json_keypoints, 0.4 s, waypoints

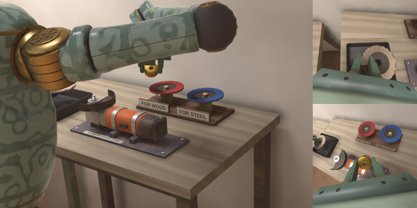R 478 -166 212, 48 39 -79, 53 -84 -9, 39. L 522 302 95, 58 -17 -79, -29 -96 -1, 22. Base. Camera -576 -980 645, 74 56 -38, 58 -81 -7
{"right": {"points": [420.0, -211.8, 306.0, 462.6, -140.7, 214.4, 493.5, -190.3, 209.1]}, "left": {"points": [451.6, 323.3, 190.2, 515.5, 282.4, 94.9, 527.8, 322.4, 95.1]}, "base": [0.0, 0.0, 0.000]}

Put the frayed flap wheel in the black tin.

{"right": {"points": [419.8, -211.9, 306.3, 465.1, -145.0, 214.3, 490.7, -186.1, 209.8]}, "left": {"points": [447.3, 322.9, 161.1, 514.3, 291.9, 66.0, 520.4, 311.0, 66.2]}, "base": [0.5, -0.9, -0.001]}
